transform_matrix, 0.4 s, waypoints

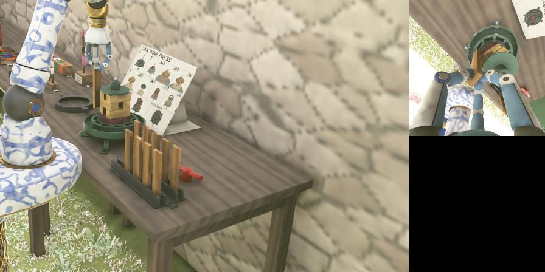R 418 283 271, -1 -1 -100, 40 -92 0, 6, tips 0 -14 145, 4 7 142, -6 7 142. Base. Camera -350 -1331 764, 58 72 -39, 80 -60 8
matrix: 0.917 0.399 -0.013 0.418 0.399 -0.917 -0.010 0.283 -0.016 0.004 -1.000 0.271; gripper: 0.006; thumb: 0.000 -0.014 0.145; index: 0.004 0.007 0.142; middle: -0.006 0.007 0.142
base: 0.000 0.000 0.000

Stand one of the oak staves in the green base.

matrix: 0.944 0.329 -0.010 0.435 0.329 -0.944 0.000 0.283 -0.009 -0.003 -1.000 0.250; gripper: 0.028; thumb: 0.000 0.015 0.124; index: -0.022 -0.014 0.114; middle: 0.021 -0.013 0.115
